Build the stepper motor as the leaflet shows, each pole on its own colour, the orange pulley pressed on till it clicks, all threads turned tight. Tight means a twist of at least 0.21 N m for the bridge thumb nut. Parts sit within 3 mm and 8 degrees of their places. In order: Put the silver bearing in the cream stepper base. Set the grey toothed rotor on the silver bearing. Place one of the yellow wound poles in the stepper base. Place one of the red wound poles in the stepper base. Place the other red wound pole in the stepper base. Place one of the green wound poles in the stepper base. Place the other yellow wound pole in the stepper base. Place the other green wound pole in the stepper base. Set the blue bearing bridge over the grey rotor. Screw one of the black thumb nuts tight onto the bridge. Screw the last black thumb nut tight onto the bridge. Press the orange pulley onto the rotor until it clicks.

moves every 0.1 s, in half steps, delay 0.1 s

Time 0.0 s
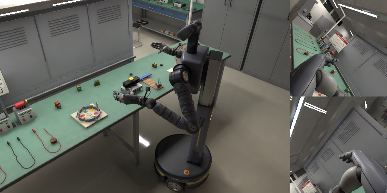C536 R521714719414492449455464582096t515488623i521606624m504606625r487607622l472604602e640766701 L460731581446503584584512554096t515512623i521394624m504394625r487393622l472396602e576767530

hold
Lm500502500
Li498500500m500519499r500511501l500502501
Li496500500m500544485r500542494l502524507
Li495500500m502554462r502563467l506554496
Lm502539457r503549448l507560467
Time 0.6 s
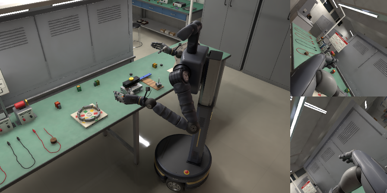C536 R521714719414492449455464582096t515488623i521606624m504606625r487607622l472604602e640766701 L460731581446503584584512554090t515512623i519395624m504418622r487412622l472404606e576767530

Li498500500m502516471l505536455
Ll501509467
Lm500501494l500499485
Lt500499500i500501500m500500495r500499495
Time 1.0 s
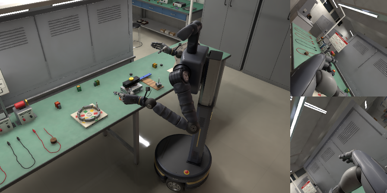C536 R521714719414492449455464582096t515488623i521606624m504606625r487607622l472604602e640766701 L460731581446503584584512554071t515512623i515395624m506457578r490461571l479462564e576767530

R496496500504492500500 L492512506496500500500t500491501i500509501l500499497
R488492502508480498500 L480528516488502498500t500486501i500512501
R480484506516470496500 L468546534480506496500t500486499i500515495
R472476504524462496500 L458562548472508496500t500488493i500514489
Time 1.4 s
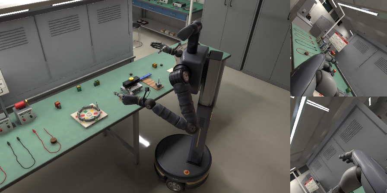C536 R520713719420495440446461575096t515488623i521606624m504606625r487607622l472604602e636764711 L458736583447508584584515552054t515501624i515406625m506457574r490460566l478461559e572768530

R468470502534458494500 L454566560468512496500t500487485i500513484
R468468500540460492500 L456564572468516496500t501490485i501509488
R470466500546466490500 L460560580468520496500t500496491i500503494
R472464500552472488500 L466554586468522498500t500500498i500499500
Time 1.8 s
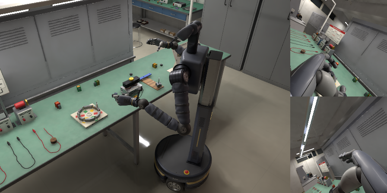C536 R514708719442518421426448543096t515488623i521606624m504606625r487607622l472604602e621756733 L448751598456529585589523538030t516485609i516423608m506457574r490460566l478461559e555771530

R472464496554480488500 L470548592468526500500t500496498i500502499m500500499r500500499l501500499
R470464494556486488500e468382588 L474544596468528502500t500497498i500502499m500499500r499500500l501500500
R472468494554494488500 L480536592470528502500t500497499r500500499
R478472494548502490500 L488526584474526502500m500500501r500500501l500500501
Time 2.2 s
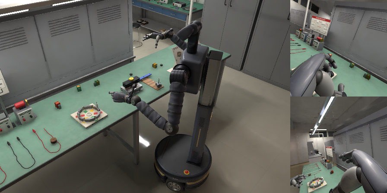C536 R508701718457556429416446508096t515488623i521606624m504606625r487607622l472604602e613731752 L443762618472549582594530513027t516482607i516425607m506456574r490460566l479461559e535769532

R480476492544506492500 L492522578476526504500
R482476492542510492500e476424524 L496518578476526504500
R482476494540514492500e450472516 L496518580476528506500
R478478492540516494500e422496510 L496520586476530506500
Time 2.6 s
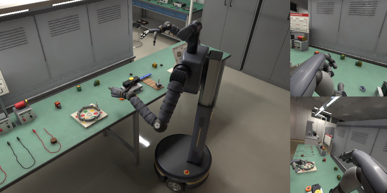C536 R504698718459577450413451496096t515488623i521606624m504606625r487607622l472604602e610716757 L442767634485562577594533492026t516481607i516425607m506456575r490460567l479461560e522766535

R474476490546524494500e406488508 L500522596470536508500
R474474488548530494500 L504522606464542510500
R476474488544534496500 L504526606460546512500
R478478490536534500500 L504528600458546514500
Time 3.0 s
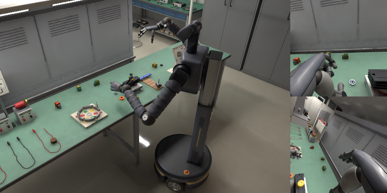C536 R498693717459591491409459497096t515488623i521606624m504606625r487607622l472604602e586711759 L442774657501580559583533454026t516481607i516425607m506456575r490460567l479461560e497757550

R484484494526528502500 L500534590456544514500
R490490496518522500500e458470494 L494538574452542514500
L484542552452536514500
R500498500 L476542532454528514500
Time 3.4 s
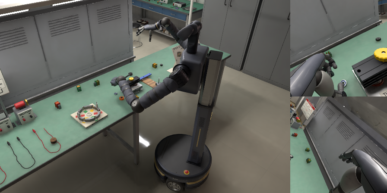C536 R495690717460591515409459508096t515488623i521606624m504606625r487607622l472604602e576705758 L441783673506596526559518421026t516481607i516425607m506456575r490460567l479461560e484746570

L470538514462518512500
R500498500 L472526504472510508500
L484514498486504504500
hold
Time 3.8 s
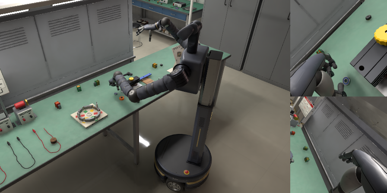C536 R495690717460591515409459508096t515488623i521606624m504606625r487607622l472604602e576705758 L436790675501600502548501412026t516481607i516425607m506456575r490460567l479461560e481741581

hold
hold
L498518500
L496538498
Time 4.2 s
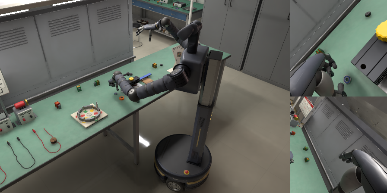C536 R495690717460591515409459508096t515488623i521606624m504606625r487607622l472604602e576705758 L435791675500600500548500412026t516481607i516425607m506456575r490460567l479461560e481741582

L496550498
L496548498
L498544498
L500538500
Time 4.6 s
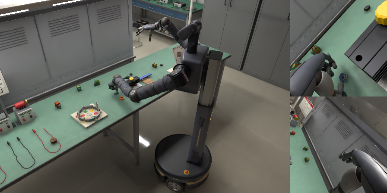C536 R495690717460591515409459508096t515488623i521606624m504606625r487607622l472604602e576705758 L434802674500600500548500412026t516481607i516425607m506456575r490460567l479461560e484745584

L500528500
L500520500
L502510500
hold
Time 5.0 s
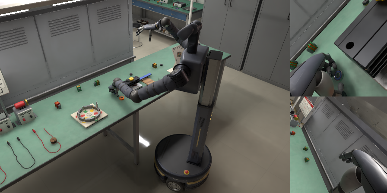C536 R495690717460591515409459508096t515488623i521606624m504606625r487607622l472604602e576705758 L434807675500600500548500412026t516481607i516425607m506456575r490460567l479461560e485746585

Lt500501500
hold
Lt501497500i500504501
L500498500t501495500
L500494500i501505501
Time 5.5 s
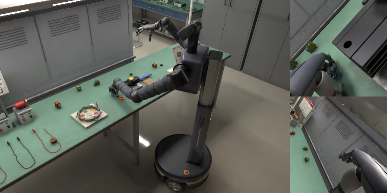C536 R495690717460591515409459508096t515488623i521606624m504606625r487607622l472604602e576705758 L434807675500600500548500412022t516479607i517427608m506456575r490460567l479461560e485746585

Li501505500
Li500505500
Lt500498500i500505500
Lt501497500i501505500
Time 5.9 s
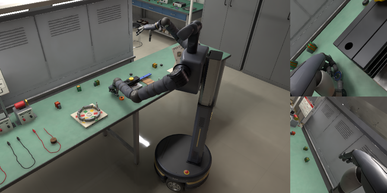C536 R495690717460591515409459508096t515488623i521606624m504606625r487607622l472604602e576705758 L434807675500600500548500412016t517476607i517433608m506456574r490460567l479461560e485746585

Lt501496500
Lt500499499i500503498m500500499r500500499l500500499
Lt500496498i501505497m500500497r500500497l500500497
Lt500493497i501508496l501500497
Li501507497m500500497r500500497
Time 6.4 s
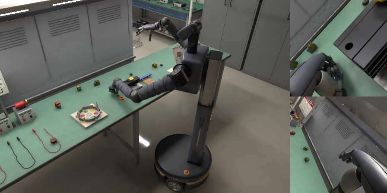C536 R495690717460591515409459508096t515488623i521606624m504606625r487607622l472604602e576705758 L434806675500600500548500412014t517474607i518435608m506456572r490460565l478461558e485746585

L500498498t500492497i501509496m500500497r500500497l501499498
L500492498m500500497r500500497l501500498
L500484500m500500497r500500497l500500498
L500470500m500500497r500500497l500500498
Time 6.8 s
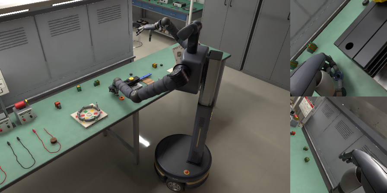C536 R495690717460591515409459508096t515488623i521606624m504606625r487607622l472604602e576705758 L434806674500600500548500412013t517474607i517435608m506456569r490460562l479460555e485746585

L498458496500498502500
L494452478504494506500m500500497r500499497l500499498e486488458
L488452456510488512500
L484450436518476522500
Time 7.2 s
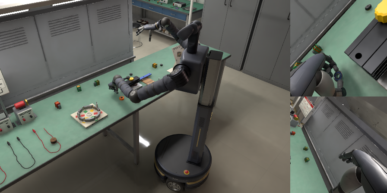C536 R495690717460591515409459508096t515488623i521606624m504606625r487607622l472604602e576706758 L433796671496600502551504414013t517474607i517435608m506456565r490460558l479460553e482744575

L482446426528468532500m500499498r500499499l500499499
L480444420532464534500
L476444418532462532500
L470446416524462522500r499499499
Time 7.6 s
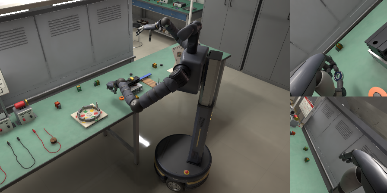C536 R495690717460591515409459508096t515488623i521606624m504606625r487607622l472604602e576706758 L429786658475595517564529429014t517474607i517435608m506455563r490459557l478459552e487749558

L466452414516462512500
L460458412510464504500
L456462412506466498500
L454468412506466496500
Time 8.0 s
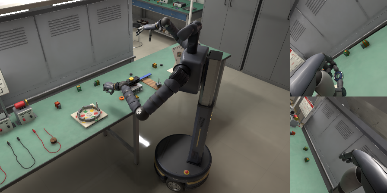C536 R495690717460591515409459508096t515488623i521606624m504606625r487607622l472604602e576706758 L419773637459589520578546457014t517474607i517435608m506455563r490458556l478458551e495752545

L452478412504468496500e502484472
L446490412502470494500e498480476
L442500414502470490500e492482486
L438520420498472476500
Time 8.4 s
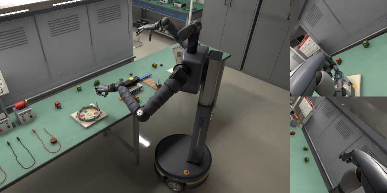C536 R495690717460591515409459508096t515488623i521606624m504606625r487607622l472604602e576706758 L408769617459590513588543479014t517474607i517435608m506455563r490458556l478458551e495749540

L434538428494474460500
L438556446492476452500
L448570464492478452500
L462568482494484464500
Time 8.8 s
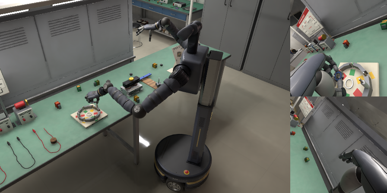C536 R495690717460591515409459508096t515488623i521606624m504606625r487607622l472604602e576706758 L395780602486599503599514496014t517474607i517435608m506455563r490458556l478458551e486744550

L476560492496492482500
L488556498498498494500
L498552498
L502536500
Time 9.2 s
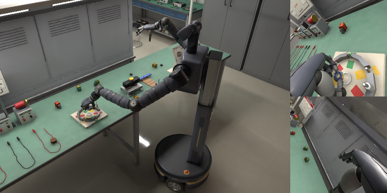C536 R495690717460591515409459508096t515488623i521606624m504606625r487607622l472604602e576706758 L391793601500600501600500501014t517474607i517435608m506455563r490458556l478458551e484744558

L500516500
hold
hold
L500500500
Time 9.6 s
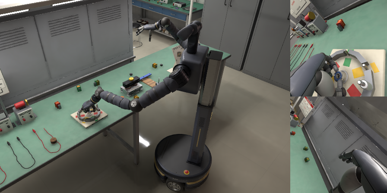C536 R495690717460591515409459508096t515488623i521606624m504606625r487607622l472604602e576706758 L391797600499600500600501501014t517474607i517435608m506455563r490458556l478458551e485745558

hold
hold
L496506500492500498500
L494514498484500496500
L496514500478500498500
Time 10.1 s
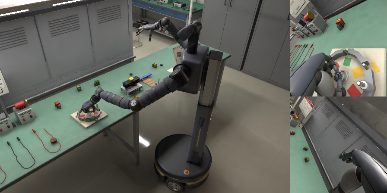C536 R495690717460591515409459508096t515488623i521606624m504606625r487607622l472604602e576706758 L390799600501600495600499501014t517474607i517435608m506455563r490458556l478458551e483744561

L498512500476500500500
L500508500484500500500
L500504502
L500504502
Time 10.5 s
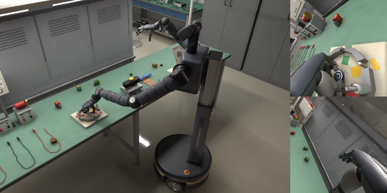C536 R495690717460591515409459508096t515488623i521606624m504606625r487607622l472604602e576706758 L390801600501599483600499501014t517474607i517435608m506455563r490458556l478458551e482743565

L500502504
hold
L500500502504500500500
L500502500514500500500
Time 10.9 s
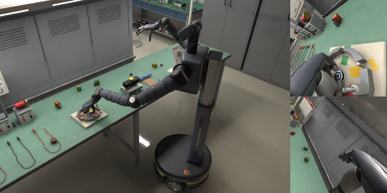C536 R495690717460591515409459508096t515488623i521606624m504606625r487607622l472604602e576706758 L390801600501599484600499501014t517474607i517435608m506455563r490458556l478458551e482743566

L500502498524500502500
L502502496524500500500
L500502496520500500500
hold
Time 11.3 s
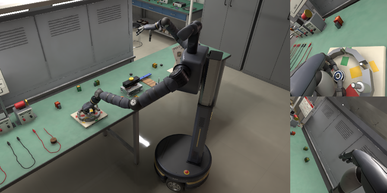C536 R495690717460591515409459508096t515488623i521606624m504606625r487607622l472604602e576706758 L390801601501600501600499501014t517474607i517435608m506455563r490458556l478458551e484745561

L500502498
hold
Lt499492496i502509497r500499500
Lt499494497i501507498
Lt500498499i501502499
Lt500501500i500499500r500501500
Lt500503500i500498500
Lt499504501i499497500
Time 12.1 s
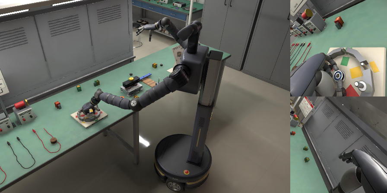C536 R495690717460591515409459508096t515488623i521606624m504606625r487607622l472604602e576706758 L390801601501600501600499501015t518475607i518433608m506455563r490458556l478458551e484745561

Lt499504500i499497500
Lt499501500i499497500m500501503r500501502l500501501
Lt500500499m500501506r500502503l500502504
Lt500499499i500499499m500500506r500501506l500501503
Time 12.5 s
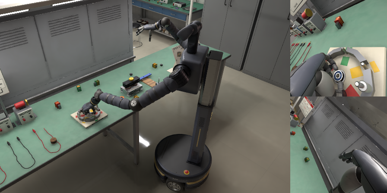C536 R495690717460591515409459508096t515488623i521606624m504606625r487607622l472604602e576706758 L390802600501600501600499501020t517478607i517429608m506456566r490460558l478460553e484745561

Lm500500506r500500504l501501506
L500498500m500500505r500500502l501501504
L500494500m500500504r500500502
L500492500r500500502l500500502
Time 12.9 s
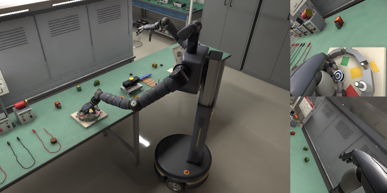C536 R495690717460591515409459508096t515488623i521606624m504606625r487607622l472604602e576706758 L390801600501600501600499501020t517478606i517429607m506456573r490460563l479461558e484745561

L500488500r500500502
L500486500m500500501r500500502
L500482500r500500502
L500482498
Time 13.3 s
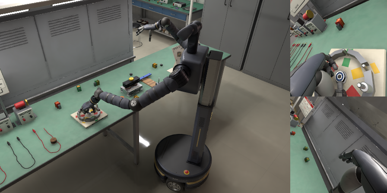C536 R495690717460591515409459508096t515488623i521606624m504606625r487607622l472604602e576706758 L390798601501600501600499501020t517478606i517429607m506456574r490460565l478461560e484745560

hold
hold
hold
L500500498t501492500i501508500
L500498496498500502500t501488500i501512500
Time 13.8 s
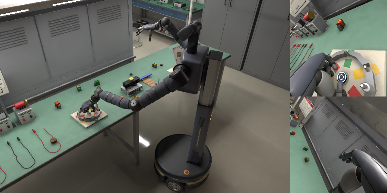C536 R495690717460591515409459508096t515488623i521606624m504606625r487607622l472604602e576706758 L390797600501600501600499501019t517477606i517429607m506456574r490460566l478461560e484744559

L500500496i501511500
Lt500494500i500505500
L502504498t500501500i501502499
Lt501496496i502511495m500500498r500499498l501500498
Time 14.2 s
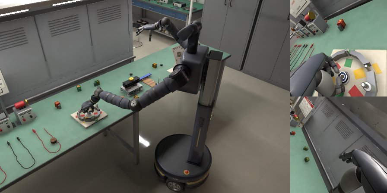C536 R495690717460591515409459508096t515488623i521606624m504606625r487607622l472604602e576706758 L390797600500600501600500501002t518466607i518441608m506456574r490460566l478461560e484745559

L500502500t500499500i500501500m500501500r500499500l501500500
L500502500t500498499i500502500m500500501
L500510500t499501502i499495503r500500501l500500501
L500516500
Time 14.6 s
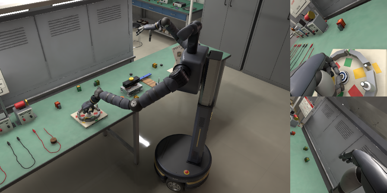C536 R495690717460591515409459508096t515488623i521606624m504606625r487607622l472604602e576706758 L390798599500600501600500501000t518464605i519444607m506457574r490459566l479461560e484745559

L500520502
L500520500i500499500
L502524498
L502532498
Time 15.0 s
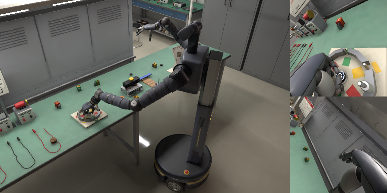C536 R495690717460590515409459508096t515488623i521606624m504606625r487607622l472604602e576706758 L390800600499600501600501501000t517464605i519442607m506456575r490459566l479461560e485745560

R494502500502500500500 L502540500t501500501
L502544500
L504548500t501496500i500503500m500500498r500500498l500500498
L504550500t502492497i501507498m500500497r500500497
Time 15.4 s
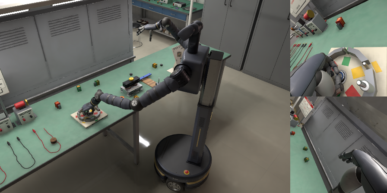C536 R496690717460590516409458507096t515488623i521606624m504606625r487607622l472604602e576706758 L389802600497600502600503501000t517462603i519444605m506456574r490459565l479461559e485746561

Lt502487495i502511496m500500497r500500497l501500497
L508548500m500500497r500500497
R492502500 L510546500496500494500m500500497r500500497l501499498e502504504
Lt501493498m500500497r500500497l500500498
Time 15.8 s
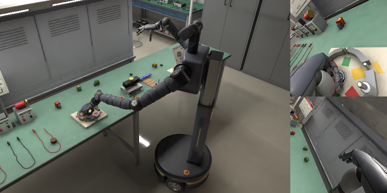C536 R496690717460590516409458507096t515488623i521606624m504606625r487607622l472604602e576706758 L389802599497600502600503501000t518458601i520446602m506456571r490460562l479461556e485746562

Li501508499m500500497r500500497l500500498
L510542500t501494499i501507500l500500498
L510522500t501500502i500502502m500501500r500500501l501500500
L510500502t499511504i498491504m500501503r500500503l501501502
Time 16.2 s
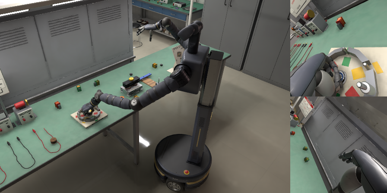C536 R496690717460590516409458507096t515488623i521606624m504606625r487607622l472604602e576706758 L389802599497600501600503502000t518457602i520446603m506456567r490460559l479460554e484745561

L508486502t499518505i497484505m500500505r500500503l500501505
L506474500t499519504i497484504m500500505r500500502
L502470500t500513503i499490502m500499504r500500502
L500476500t500504500i500497500r500500502l500500501
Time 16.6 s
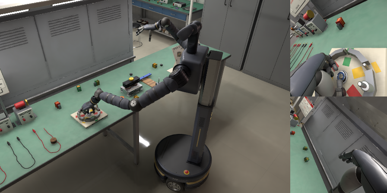C536 R495690717460590516409459507096t515488623i521606624m504606625r487607622l472604602e576706758 L390798600500600500600500501019t517477607i517429608m506457573r490460563l479461559e484744559

Lr500500502l500500501
Li500501500r500500502
L500500500
hold
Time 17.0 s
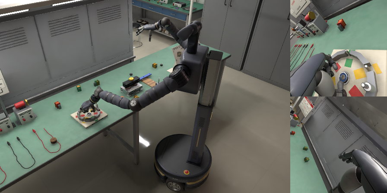C536 R495690717460590516409459507096t515488623i521606624m504606625r487607622l472604602e576706758 L390797600500600500600500501020t517478607i517429608m506456574r491460565l479461559e484744559

hold
hold
L500494500
L500482500
L500466500
